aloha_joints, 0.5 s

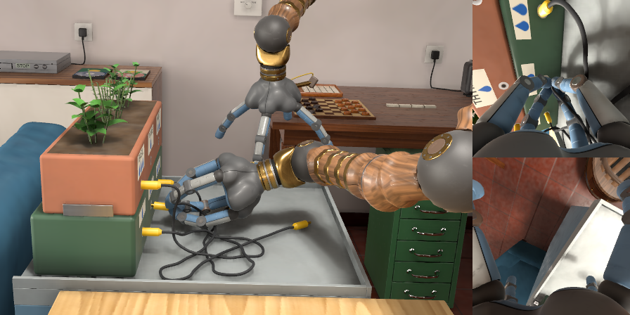R joints 34 88 -114 106 80 -80 -5, 603 -167 86, -4 -22 -97, 18 96 -22, 195, tips 0 -136 159, 137 0 162, 0 138 162, -139 0 162. L joints 53 50 -117 103 -28 -70 140, 768 171 47, 93 13 -35, -15 -74 -66, 3, tips 0 12 178, 10 1 177, -1 -10 176, -12 3 175. Torso joints 360. Camera 494 1308 510, 13 -95 -30, -99 -14 3
[0.930, 0.870, -2.039, 1.796, -0.488, -1.214, 2.444, 0.02, 0.000, 0.012, 0.178, 0.010, 0.001, 0.177, -0.001, -0.010, 0.176, -0.012, 0.003, 0.175, 0.585, 1.544, -1.998, 1.849, 1.395, -1.395, -0.083, 1.00, 0.000, -0.136, 0.159, 0.137, 0.000, 0.162, 0.000, 0.138, 0.162, -0.139, 0.000, 0.162, 0.360]

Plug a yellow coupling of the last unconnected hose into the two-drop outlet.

[0.923, 0.874, -2.030, 1.775, -0.497, -1.215, 2.454, 0.00, 0.000, 0.008, 0.176, 0.005, 0.000, 0.175, 0.000, -0.006, 0.175, -0.009, 0.000, 0.175, 0.584, 1.544, -1.998, 1.850, 1.394, -1.395, -0.081, 1.00, 0.000, -0.136, 0.159, 0.138, 0.000, 0.161, 0.000, 0.139, 0.161, -0.139, 0.000, 0.162, 0.361]
